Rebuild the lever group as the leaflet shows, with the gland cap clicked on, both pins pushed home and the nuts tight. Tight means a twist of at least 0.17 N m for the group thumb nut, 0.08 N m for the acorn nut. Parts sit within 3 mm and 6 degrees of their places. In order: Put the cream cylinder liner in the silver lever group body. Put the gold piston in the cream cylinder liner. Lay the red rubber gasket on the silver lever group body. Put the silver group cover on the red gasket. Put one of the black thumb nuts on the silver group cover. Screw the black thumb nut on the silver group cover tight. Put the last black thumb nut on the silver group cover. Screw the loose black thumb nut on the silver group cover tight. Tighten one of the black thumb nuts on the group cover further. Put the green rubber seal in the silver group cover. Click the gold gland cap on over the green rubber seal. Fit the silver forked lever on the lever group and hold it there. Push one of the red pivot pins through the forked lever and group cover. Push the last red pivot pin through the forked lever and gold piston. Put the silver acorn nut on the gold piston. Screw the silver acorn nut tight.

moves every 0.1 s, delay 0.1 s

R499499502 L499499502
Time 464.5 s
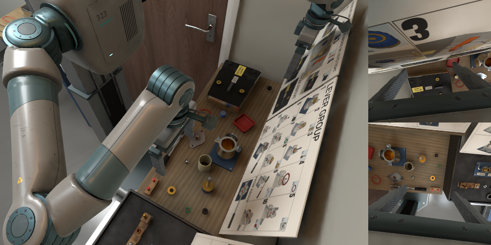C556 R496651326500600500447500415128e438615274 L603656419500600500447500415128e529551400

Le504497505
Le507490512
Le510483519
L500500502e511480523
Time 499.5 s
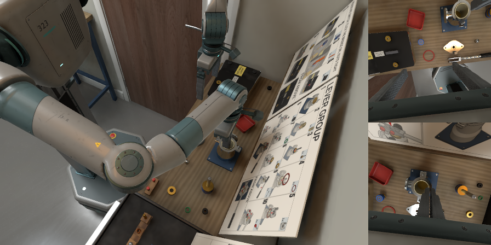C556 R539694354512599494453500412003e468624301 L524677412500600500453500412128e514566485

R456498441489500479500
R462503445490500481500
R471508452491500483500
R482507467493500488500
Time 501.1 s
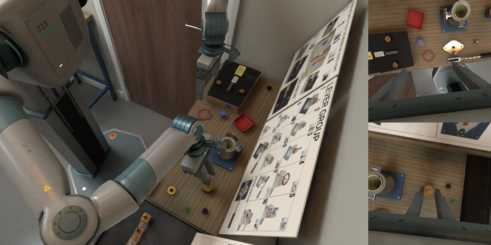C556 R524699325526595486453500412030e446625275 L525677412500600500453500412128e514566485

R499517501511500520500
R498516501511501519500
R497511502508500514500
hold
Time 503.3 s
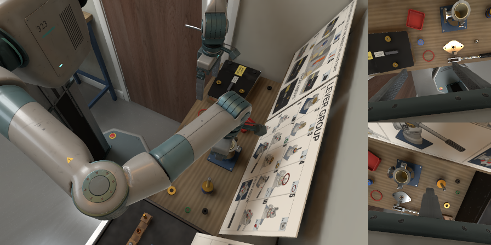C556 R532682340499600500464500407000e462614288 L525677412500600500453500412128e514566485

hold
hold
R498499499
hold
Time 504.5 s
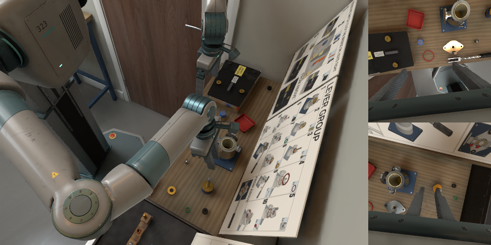C556 R526687334526596487458499409030e454617280 L524676412500600500453500412128e514566485

R486523476491505481500
R492517484493504487500
hold
hold
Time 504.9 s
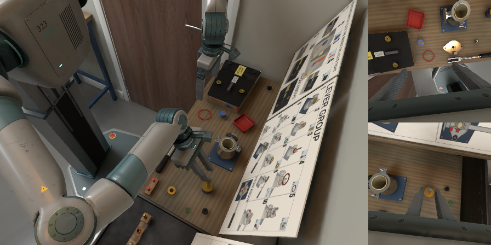C556 R522694327543587477453500412030e445623273 L524676412500600500453500412128e514566485

R499500500
hold
hold
hold
R502504498503500506500
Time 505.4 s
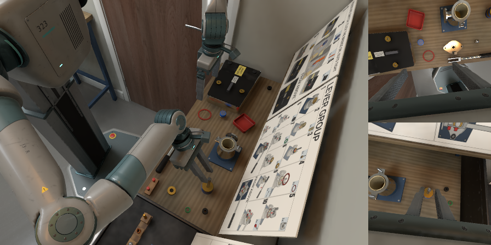C556 R522695326544587476452500412030e444624273 L524677412500600500453500412128e514566485

R505509497507500512500
R507514496510500518500
R506516497511500520500
R503516498511500520500
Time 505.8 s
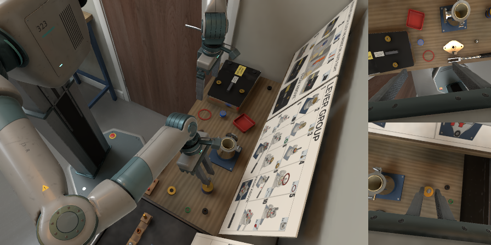C556 R523698325532593482453499412030e446623274 L524676412500600500453500412128e514566485

R501517500512500520500
R498517501512500520500
R497516502511500519500
R497511503508500513500
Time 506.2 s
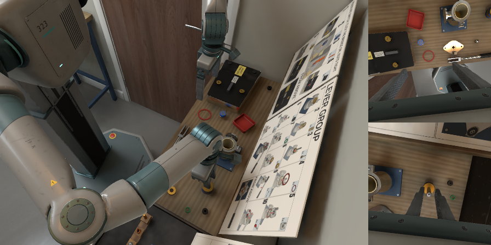C556 R524704325509599495453500412030e450623277 L524676412500600500453500412128e514566485

R498506502504500507500
hold
hold
hold
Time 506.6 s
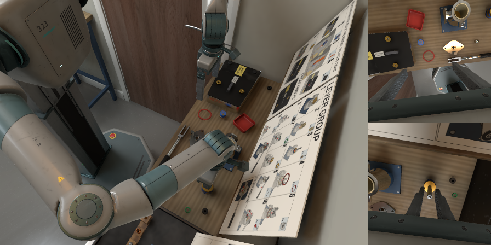C556 R524706325500600500453500412030e452625280 L525677412500600500453500412128e514566485

R499499500500500500470
hold
hold
hold
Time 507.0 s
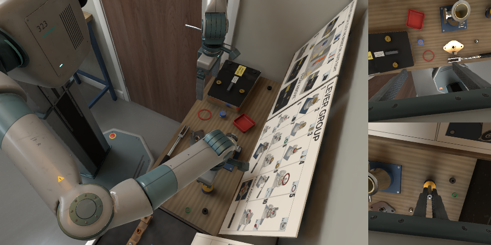C556 R524706325500600500453500412012e452625280 L524676412500600500453500412128e514566485

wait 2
R499479500500498500500
R500459502500496500500
R505442509500494499500
R509439519500492500500
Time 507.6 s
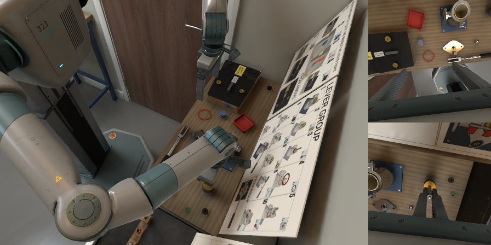C556 R524700325500600500455500411012e452622280 L525677412500600500453500412128e514566485

R517448533500491500500
R523459545500491500500
R528470554500491500500
R530475557500491500500
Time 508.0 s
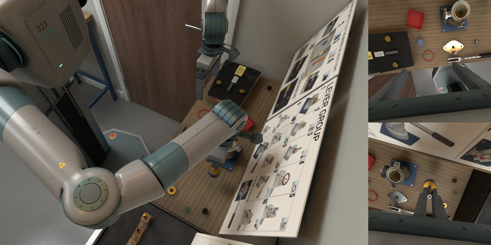C556 R530684336500600500464500407012e459614284 L524676412500600500453500412128e514566485

R531476558500491499500
R529479557500492499500
R525491550500493499500
R519503540500494499500
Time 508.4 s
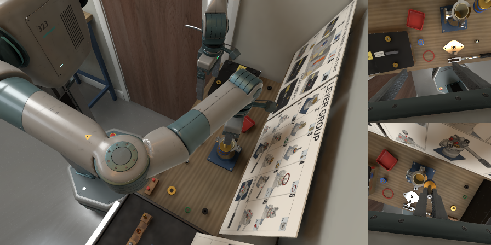C556 R540677354500600500473500404012e471610300 L525677412500600500453500412128e514566485

R512508524
hold
R501501503
hold
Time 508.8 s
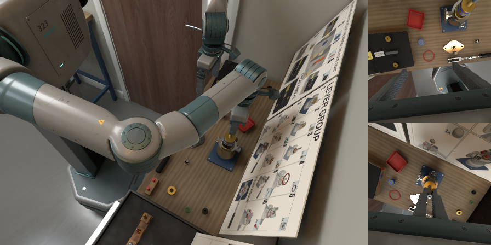C556 R544679362500600500477500403012e476610310 L525677412500600500453500412128e514566485

hold
hold
R498504499
R498509499
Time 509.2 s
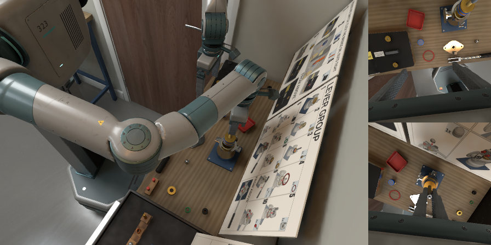C556 R544679362500600500477500403012e476610310 L524676412500600500453500412128e514566485

R498512499
R498510499
R498508500
R498509500
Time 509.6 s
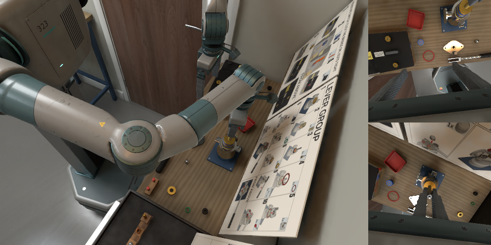C556 R544683362500600500477500403012e476612310 L525677412500600500453500412128e514566485

R498518500
R498528500
R498536500
R499535499
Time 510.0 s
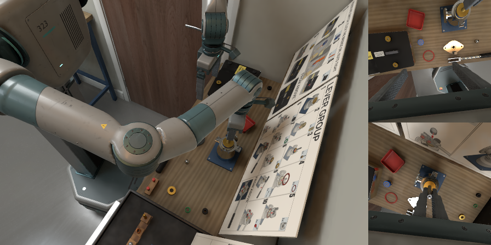C556 R544692362500600500477500403012e475617311 L525677412500600500453500412128e514566485

R499527499
R499516500
hold
R498501500
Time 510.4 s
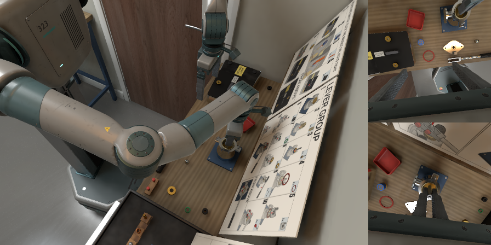C556 R544699362500600500477500403012e475621312 L525677412500600500453500412128e514566485

hold
hold
R498500500500500500515
R498500500500500500512
hold
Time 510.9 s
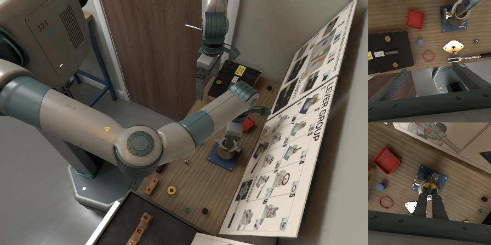C556 R544699362500600500477500403018e475621312 L525677412500600500453500412128e514566485

hold
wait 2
R499479500 L499518500500500500460e507526502
R498462497 L499539501500500500460e510539500
R493456484500502499500 L499558502500500500460e513558499
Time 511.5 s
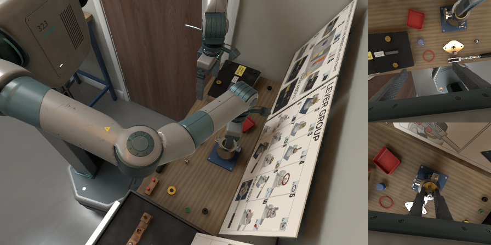C556 R544699362500600500477500403024e475621312 L525677412500600500453500412119e514567485

R485468468500504499500 L501565501500500499485e511561499
R478486452499506498500 L500567501e509559496
R474500443499506498500 L500567500e507554490
R472508439499506497500e466505450 L499563500
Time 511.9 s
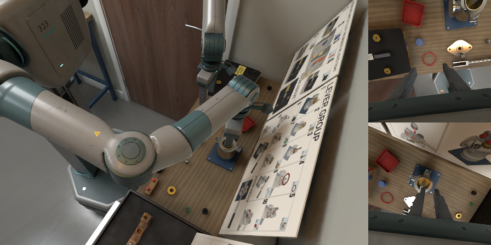C556 R541688355502600499474500404024e471615302 L525697413500600500453500412074e518586485

R471512438499507497500 L499556500
R470514439499507497500 L499539501e500537497
R471512439499507498500 L499520501e500521498
R471512439499507498500 Le499510501
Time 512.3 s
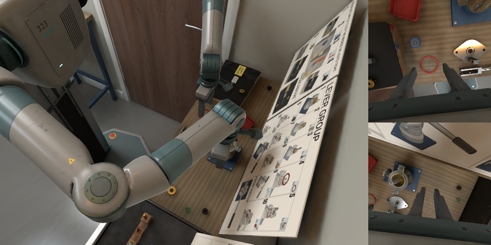C556 R532691335505600498467500406024e460617286 L525716413500600501453501412074e519600482

R471514440499507498500
R473520443499507497500
R476530449499507497500
R483539463498506497500
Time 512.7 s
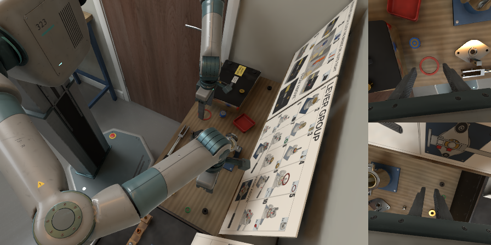C556 R523696315508600497459500409024e446617273 L525718413500600500453500412074e519602482

R490543478498506498500
R495533491
R498518497
L499499501
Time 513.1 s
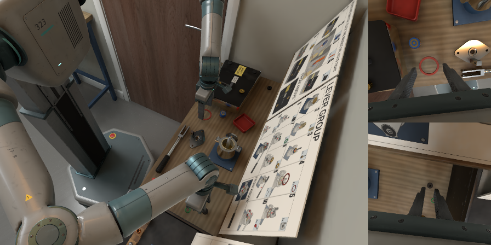C556 R519709305510599495453500412024e439623269 L525718413500600500453501412074e519602482

hold
hold
hold
L500508501
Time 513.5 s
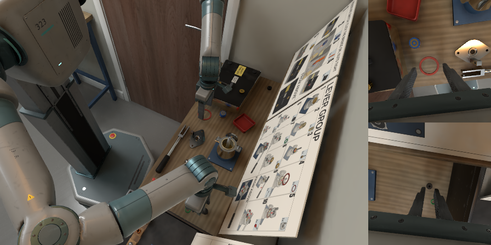C556 R519710305510599494453500412024e439624269 L525718413500600500453500412074e519602482

R499499501 L500517502
L500521502
L499518501
L499511501
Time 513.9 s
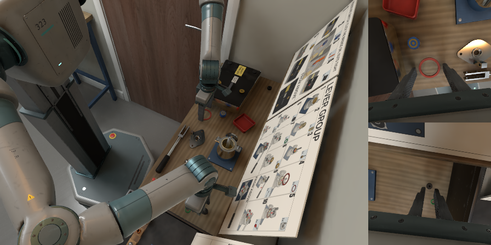C556 R519710305510599494453500412024e439624269 L525723413500600500453500412074e519605482

L499505501
hold
hold
L499499500500499500496
hold
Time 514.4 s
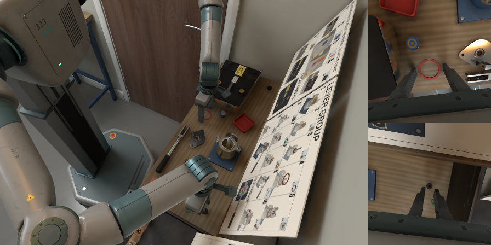C556 R519710305510599494453500412024e439624269 L525725413500600500453500412074e518607481

L499499500500500500496
L499499501
L499499501500500500496
hold
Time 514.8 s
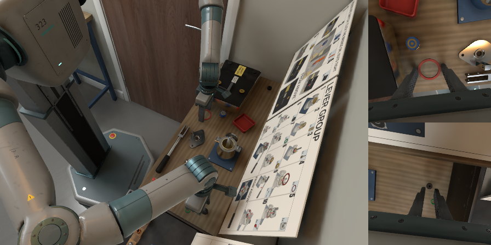C556 R519710305510599494453500412024e439624269 L525725413500600500453500412066e518607481

L499499501500500500496
hold
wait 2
L501482492
L502466482e503479488
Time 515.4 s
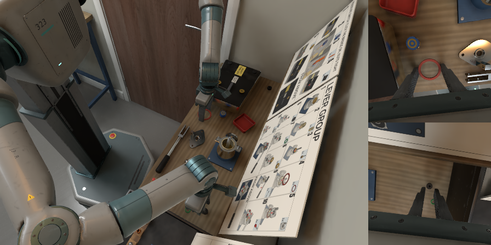C556 R519710305510599494453500412024e439624269 L525725413500600500453500412063e518607481

L505454468
L506453457
L507455450
L508456447
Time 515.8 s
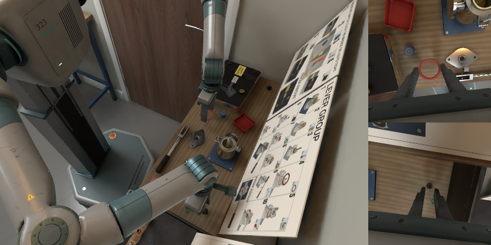C556 R519710305510599494453500412024e439624269 L527712403500600500453500412063e519600476

L507457446e500483456
L507457446e497482454
L507457446e496483453
L509459446e494486453
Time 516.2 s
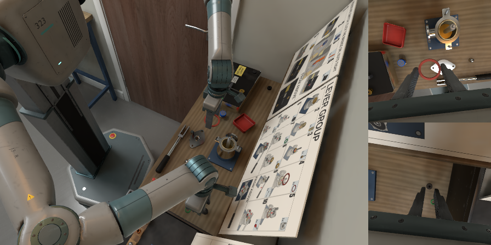C556 R519710305510599494453500412024e439623269 L530698385500600501453501412063e520594463

L516461448
L524469451
L531490460
L533511470
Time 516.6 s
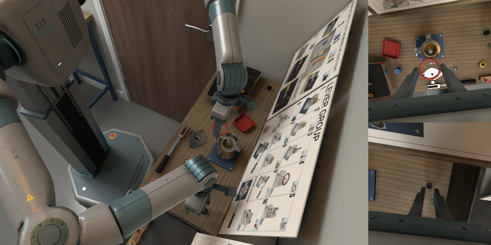C556 R519710305510599494453500412024e439624269 L536686368500600501453501412063e518590448

L525532483
L514542493e493533479
L505535499
hold
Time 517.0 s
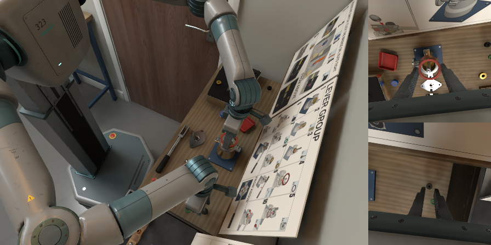C556 R519711305510599494453500412024e439624269 L544696361499600501453500412063e515598437

hold
hold
L499500502
hold
hold
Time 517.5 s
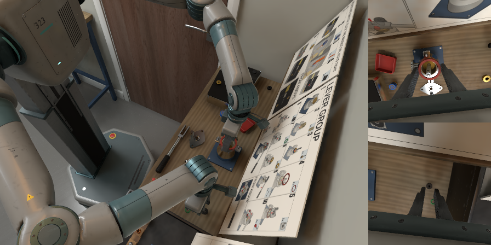C556 R519710305510599494453500412024e439623269 L544699361500600500453501412063e515601436

L499504503
L499508504
L499511504
L500510503
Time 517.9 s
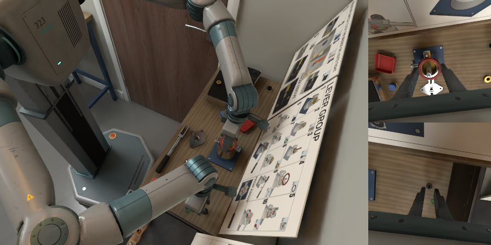C556 R519710305510599494453500412024e439623269 L544701362500600501453501412063e515602436

L500507502
hold
hold
hold
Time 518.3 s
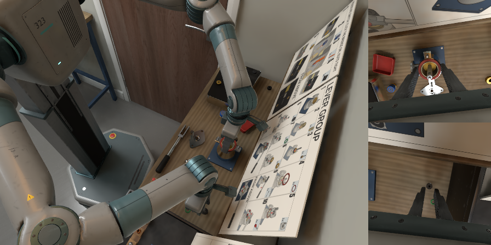C556 R519710305510599494453500412024e439623269 L544703362500600500453500412063e514604436

hold
L499500502500500500514
L499500502500500500506
hold
hold
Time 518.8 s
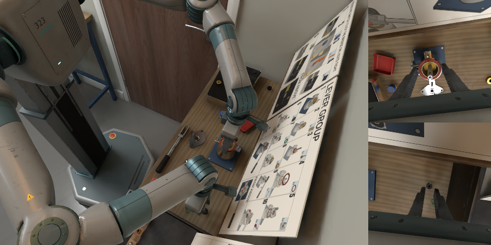C556 R519711305510599494453500412024e439623269 L544703362500600500453500412069e514604436

hold
hold
L499479501
L497461502
Re502501502 L491452507e505467512
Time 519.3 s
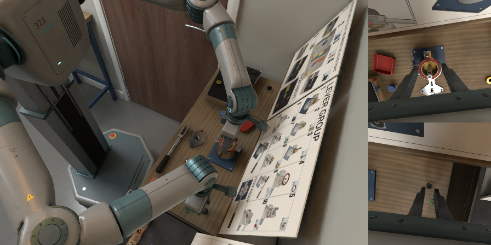C556 R519711305510599494453500412024e439623269 L544701362500600500453500412069e515603436

L480459513500501500500
L467481521
L457503528500502500500
L451521532500502501500
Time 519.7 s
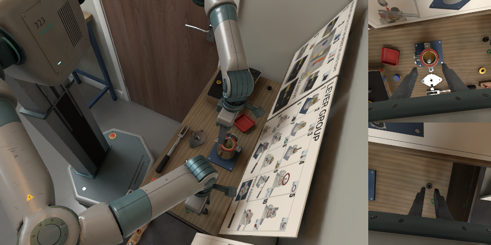C556 R519710305510599494453500412024e439623269 L538690366501600500452501412069e517593442

L449527533500502501496e505505527
L448529533500502501500e504507522
L449530532500502501496e503509518
L454532528500502501496
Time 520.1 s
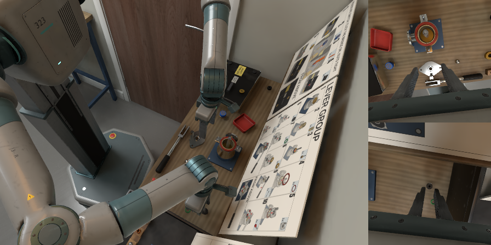C556 R519711305510599494453500412024e439623269 L522699376501600500450501413063e519593452

L463532524500502501496
L476524516500501501496
L487514509500500501496
L495504504500500500496
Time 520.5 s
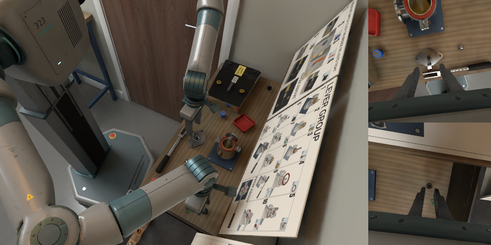C556 R519710305510599494453500412024e439623269 L511708383500600500449500414055e519597456

L498501502500500500496
L499499501500500500496
L499499501500500500496
L499499501500500500496
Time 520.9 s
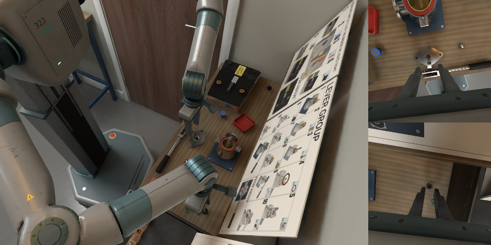C556 R519710305510599494453500412024e439623269 L510709383500600500449500414047e519598456

L499499501500500500496
L499499501500500500496
L500499501500500500496
L500499501500500500496
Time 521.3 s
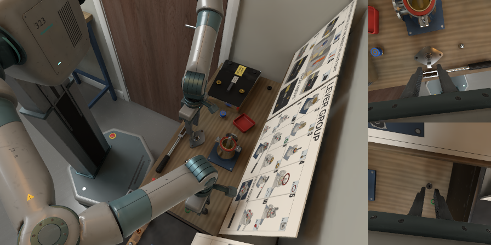C556 R519710305510599494453500412024e439623269 L510709383500600500449500414039e519598456

L500499501500500500496
L499499501500500500496
L499500502500500500493
L499514502
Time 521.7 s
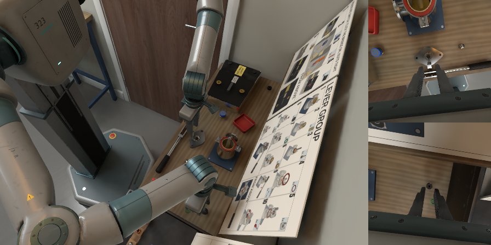C556 R519710305510599494453500412024e439623269 L510709383500600500449500414028e519598456

L500531502500501500500
L500540502e497528493
L500536502
L499523501
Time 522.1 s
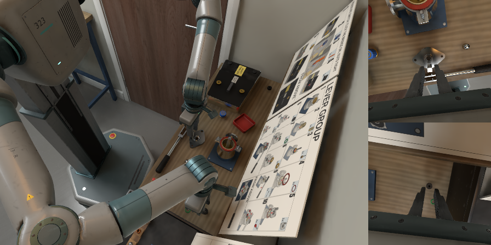C556 R519710305510599494453500412024e439623269 L510718384500600501448500414028e519604455

hold
L499503501
hold
hold
L499499501500500500472
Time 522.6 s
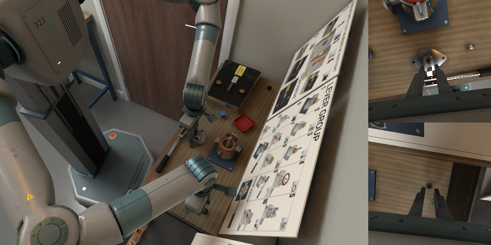C556 R519710305510599494453500412024e439623269 L510722384500600500448500415028e518607454

L499499501
hold
hold
hold
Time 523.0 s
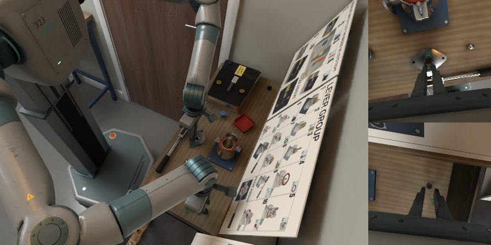C556 R519710305510599494453500412024e439623269 L510722384500600500448500415013e518607454

hold
L499478501500510500500
L499456501500521500500
L500434501499532499500e505452508
L500426501499538500500e502447509
Re501502501 L500423501500540500500e501447510
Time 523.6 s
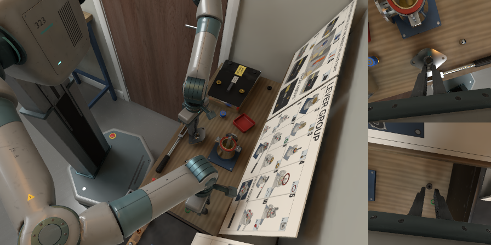C556 R519711305510599494453500412024e439623269 L510712384500600500434500425013e519600456

L504425499500542500500e498451509
L519435493500542500500
L535450486500543500500
L552469478500542500500
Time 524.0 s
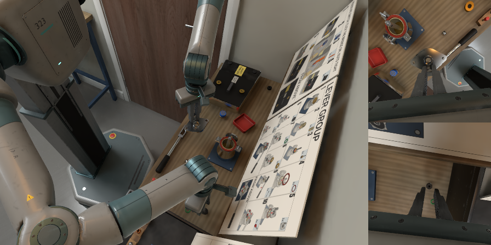C556 R519710305510599494453500412024e439624269 L512689383500600500407500463013e519583459

L561484474500543500500
L566494472500543499500e498518470
L565500472499542499500e497524465
L556510477499537498500e496527465
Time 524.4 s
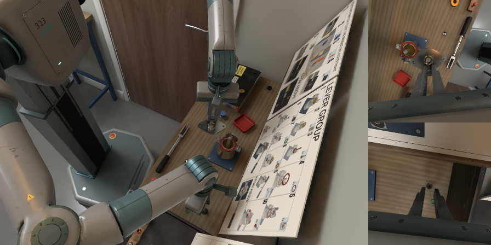C556 R519711305510599494453500412024e439624269 L533681374499600501401498515013e518586451

L543519483499530498500e495529471
L526519491499519498500
hold
hold
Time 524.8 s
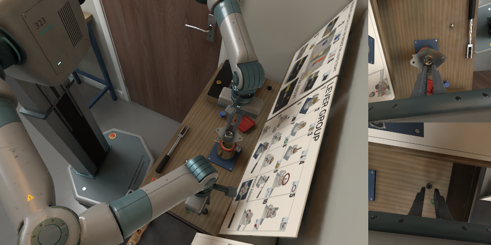C556 R519711305510599494453500412024e439624269 L546686368499600501410499544013e517592444

hold
hold
hold
L499501501
